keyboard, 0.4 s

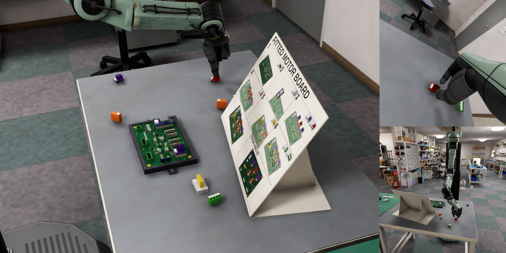R 60 770 1434, 12 99 -2, 11 0 99, 7, tips 20 37 148, 21 76 150, 8 52 88, -14 49 79. Base. Camera 819, -2 57 82, 100 4 0

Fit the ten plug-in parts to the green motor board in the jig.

> a1 f18 w3 z4 index 0 0 1 middle -1 0 0 ring 0 0 -1
